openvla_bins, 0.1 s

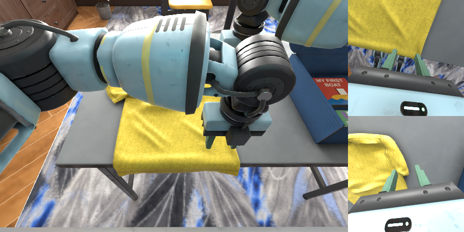R 178 -134 521, 0 59 81, 100 -1 0, 47. L 109 62 393, -1 58 81, 100 0 2, 47. Base. Head 0 54. Camera 416, 0 -58 -81

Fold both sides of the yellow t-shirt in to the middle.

126 125 135 127 128 128 109 136 130 131 128 128 128 109 128 128 128 128 128
